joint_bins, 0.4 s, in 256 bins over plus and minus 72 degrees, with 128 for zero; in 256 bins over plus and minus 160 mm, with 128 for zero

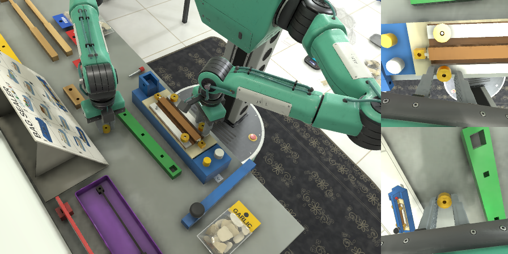R joints 82 14 -88 77 81 -88 -10, 652 -10 38, 1 0 -100, -95 30 -1, 25. L joints 99 51 -103 126 91 -82 -126, 457 204 94, -1 0 -100, -34 -94 0, 36. Torso joints 536. Base. Camera 966 497 854, -50 -33 -80, -68 72 13

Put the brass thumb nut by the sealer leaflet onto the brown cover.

130 128 126 128 131 129 51 1 129 128 127 128 129 128 219 83 128 128 128 128
